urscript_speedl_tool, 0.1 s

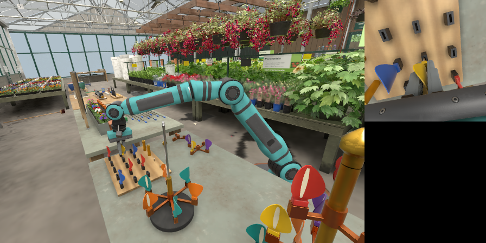R -340 437 761, -5 100 -3, -84 -6 -55, 9. Base. Camera 509, -2 35 94, 100 5 0

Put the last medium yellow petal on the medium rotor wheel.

speedl(in_tool([0.097, -0.151, -0.128, 0.00, 0.02, -0.35]), a=5)
rq_move(255)
set_base([0.000, 0.000, 0.00])
